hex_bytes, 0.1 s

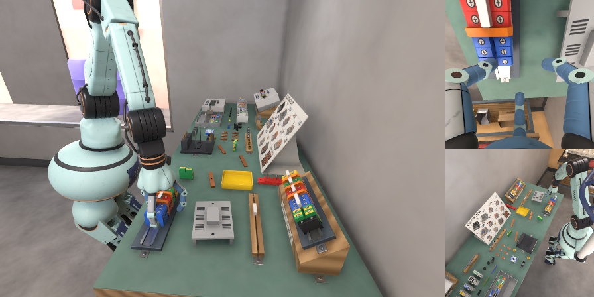R -158 423 461, 6 100 -5, 82 -8 -56, 75, tips 0 -46 147, 40 23 147, -39 23 146. Base. Camera 1328, 1 44 90, 100 -1 0

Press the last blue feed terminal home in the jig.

7FB7FE83F80080080078A800800800800800800800800800800800800
